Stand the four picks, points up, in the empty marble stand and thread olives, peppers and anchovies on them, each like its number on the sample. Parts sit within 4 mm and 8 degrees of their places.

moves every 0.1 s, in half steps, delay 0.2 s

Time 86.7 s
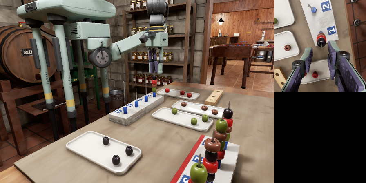C517 R521531436500600499436500577028e526494523

R584526552502476500500e470486546
R582538550502476500500e478500540
R578548548500476498500
R572560544500478498500
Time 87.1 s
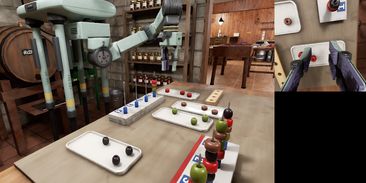C517 R537533446499600500425499566032e521493531

R558568536500478498500
R544570526500482498500
R528566516500488498500
R514552508500492498500
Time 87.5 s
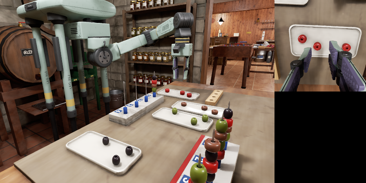C517 R552546455499600500415500552032e519499537

R504538504
R500522502
hold
R500502498
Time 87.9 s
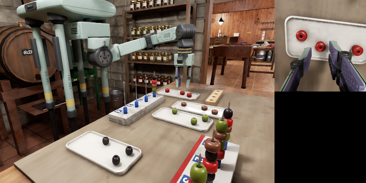C517 R555556456500600500412500548032e519504539

hold
hold
hold
R500508502
R502518502
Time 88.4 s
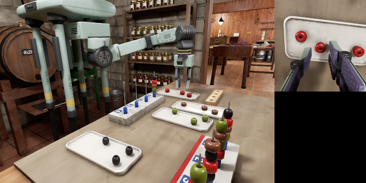C517 R555557456500600500412500548032e519505539

R502528500
R500530500
R498526500
R500516500
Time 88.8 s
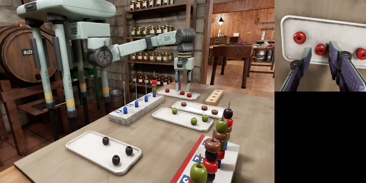C517 R555562456500600500412500548032e519507540

R500510500
hold
hold
R500500500500500500487
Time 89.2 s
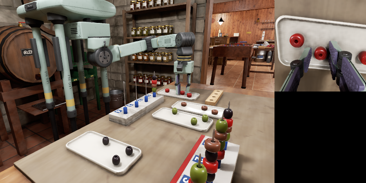C517 R555565456500600500412500548032e520509540

hold
hold
hold
hold
hold
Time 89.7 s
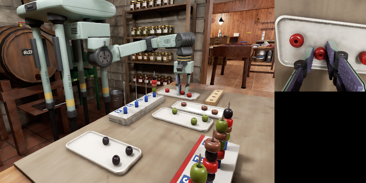C517 R555565456500600500412500548021e520509540

R500484500
R500464500
R498434498
R494412494
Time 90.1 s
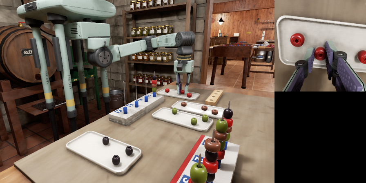C517 R555563456500600500412500548020e520508540

R478404484
R462406470
R444420456
R430434444
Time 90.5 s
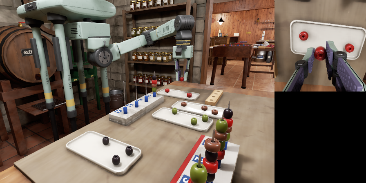C517 R552544454501600500413501548020e519500538

R422450438
R418460434500500502500
R416466432
R416468434
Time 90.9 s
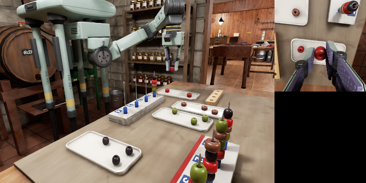C517 R536531442501600500412501548020e520489530

R414470434e516478436
R418476436e522492430
R426490440e518492434
R442504454e518502446
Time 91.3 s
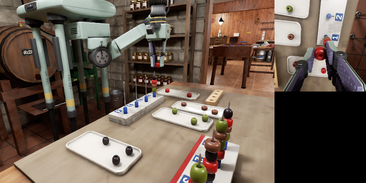C517 R516523426500600500412500548020e523482514

R464516472e520520462
R484522486e520530480
R494516496
hold
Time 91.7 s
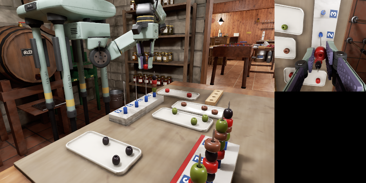C517 R507525419500600500412500548020e526483506

R500500500
hold
hold
hold
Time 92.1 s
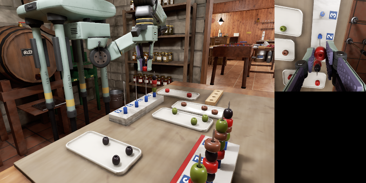C517 R507527419500600500412500548020e527485505

R500508500
R502518500
R502524500
R500528500
R500542500
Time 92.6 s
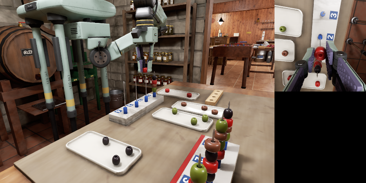C517 R507529419500600500412500548020e528486505

R500554500
R500564500
R500566500
R500562500
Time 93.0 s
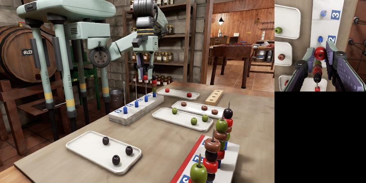C517 R507539419500600500412500548020e530491506

R500550500
R500536500
R500524500
hold
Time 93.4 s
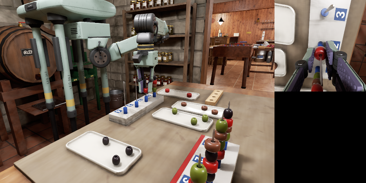C517 R507550419500600500412500548020e531495506

hold
R498500500
hold
R500500500500500500511
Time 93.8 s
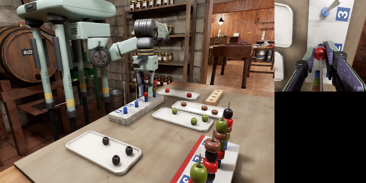C517 R507553419500600500412500548020e532496506

hold
hold
hold
R500498500
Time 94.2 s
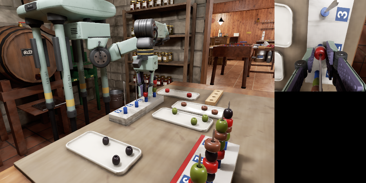C517 R507553419500600500412500548024e532496506

R500486500
R500470500
R500444500500504500500
R500422500500508500500
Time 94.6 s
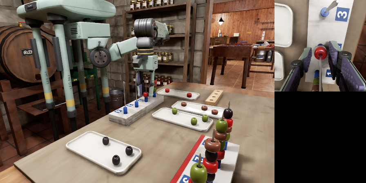C517 R507552419500600500412500548032e531496506

R502406500500512500500
R502402498500514500496
R510408488500514500500
R520430476502512500500
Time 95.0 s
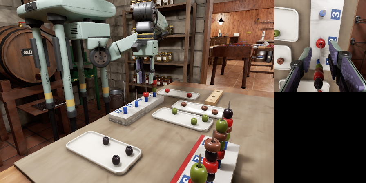C517 R507537419500600500415500553032e529490506

R538470458502512500500
R550506442500512500500
R556538434500514500500
R558554432500514498500
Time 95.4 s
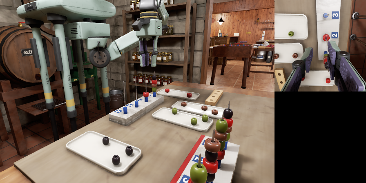C517 R513522412499600500421500562028e529486497

R560564432500514498500
R558566434498514498500
R556568436498516498500
R556566436498516498500
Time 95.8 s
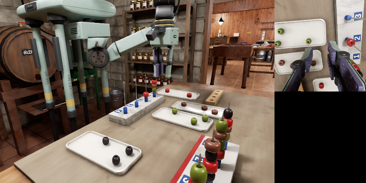C517 R523532400499600501427499568028e532491487

R556564436498514498500
R554564438498514498500
R546560448500512498500
R536548460
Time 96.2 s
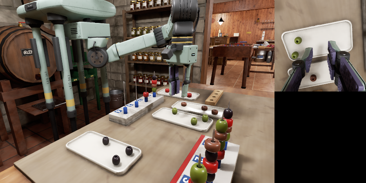C517 R535545386499600500435499576027e534499475

R524538472498502498500
R514526484
R508514494
R502504498
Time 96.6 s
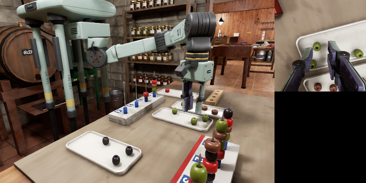C517 R543556377499600500439499580028e533506466

hold
hold
R500508500
R500518500
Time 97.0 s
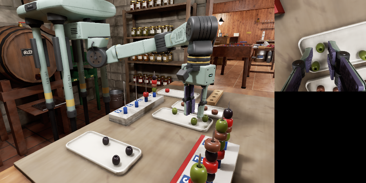C517 R544557377500600500439500580028e533506466

R500528500
R500530500
R500524500
R500516500
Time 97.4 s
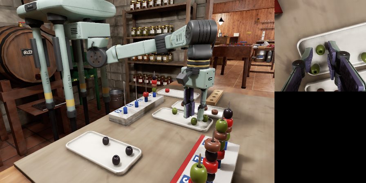C517 R544560376500600500439500580028e534508466

R500508500
hold
hold
R500500500500500500488
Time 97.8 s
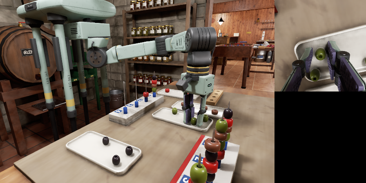C517 R544564376500600500439500580028e534509466

hold
hold
hold
hold
hold
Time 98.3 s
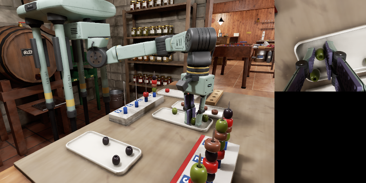C517 R544564376500600500439500580018e534509466

hold
hold
R500484500
R498464502
R492436510
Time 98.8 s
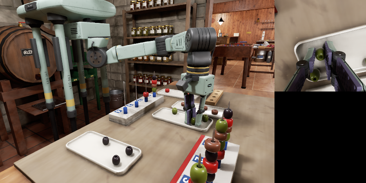C517 R544563376500600500439500580017e534509466

R482420522
R468416538
R452422554
R440436568
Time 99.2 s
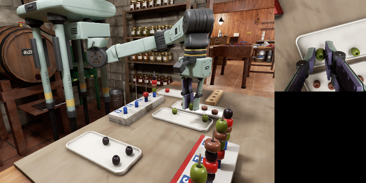C517 R540548381500600499439501580017e533501471

R432446576
R430454578
R430458580
R430460580
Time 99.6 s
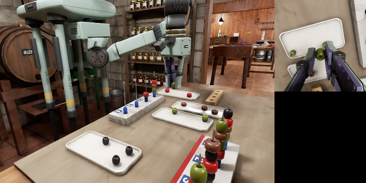C517 R526535396501600499440501580017e533494485

R430464580
R438470570
R450478558
R464488540
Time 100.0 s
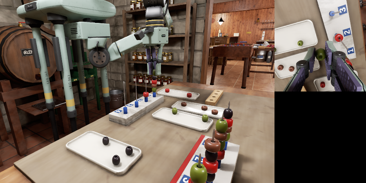C517 R514528411501600499440501580017e531490496

R476498526
R488502512
hold
hold
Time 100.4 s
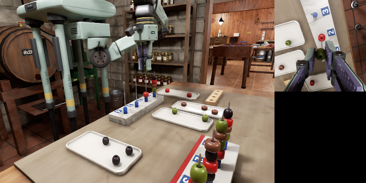C517 R507526419501600499439501580017e529488503

hold
R502506500
R500514500
R500520498
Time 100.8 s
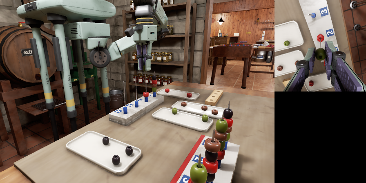C517 R507526419500600500439500580017e529489503

R500524498
R500534500
R500546500
R500554500
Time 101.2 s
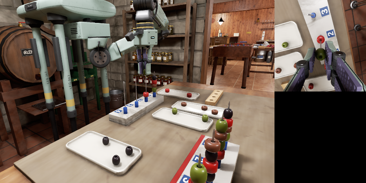C517 R507531419500600500439500580017e530490504

R500556500
R500550502
R500542500
R500528500
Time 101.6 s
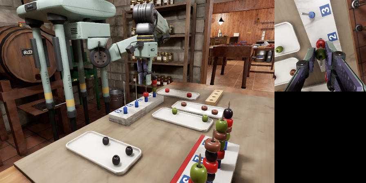C517 R507542419500600500439500580017e532495504

R500520500
R500510500
hold
hold
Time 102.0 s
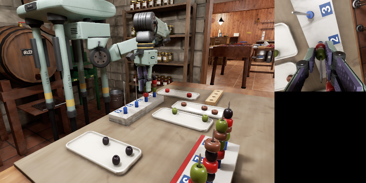C517 R507548419500600500439500580017e533499505

R500498500500500500510
hold
hold
hold
R500498500
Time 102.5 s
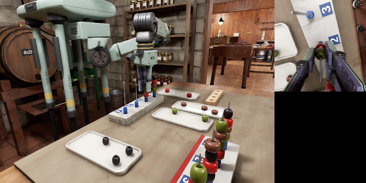C517 R507548419500600500439500580021e533499505

R500486500
R500466500
R500436500500496500500
R502414500500492500500
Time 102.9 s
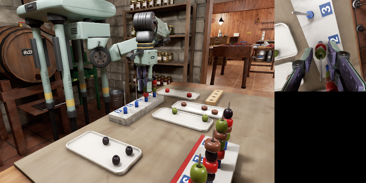C517 R507547419500600500439500580028e532498505

R508402498500490500500
R516406496500488500504
R542436492500488500500
R568478486502490500500
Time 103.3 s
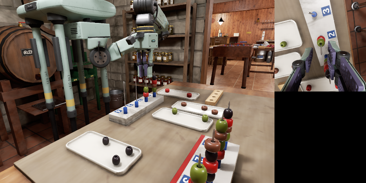C517 R508528419500600499435500576028e529488504

R588520482502488500500
R592548480500486500500
R594564480500486500500
R592568480500486498500
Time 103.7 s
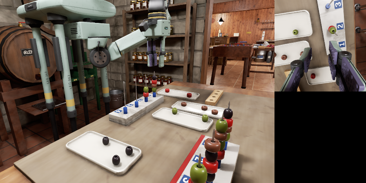C517 R520524416500600500429500571032e529488502

R592568480500486498500
R590568482498488498500
R590568482498486498500
R586566482500486498500
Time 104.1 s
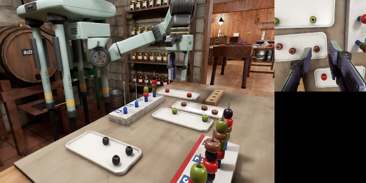C517 R540537412499600501422499563032e533496499

R574560484500490498500
R562552488500494496500
R542540492
R524528494
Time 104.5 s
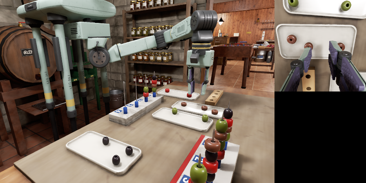C517 R558551408499600500417499556032e535503494

R510516498
hold
R500502500
hold
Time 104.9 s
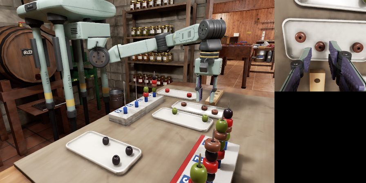C517 R564557407500600500416500555032e536506492

hold
R502510500
R502520498
R502528498
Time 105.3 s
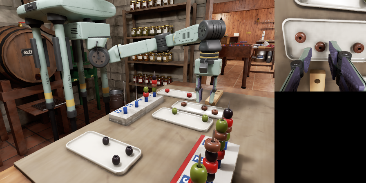C517 R564557407500600500416500555032e536506492

R500530500
R500526500
R500518500
R500510500
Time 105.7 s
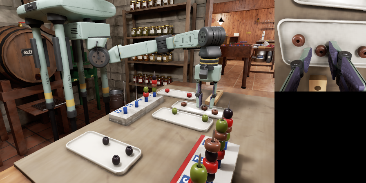C517 R564563406500600500416500555032e536509492

hold
hold
R500500500500500500487
hold
hold
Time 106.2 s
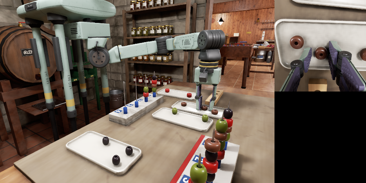C517 R564565406500600500416500555032e537510492

hold
hold
hold
hold
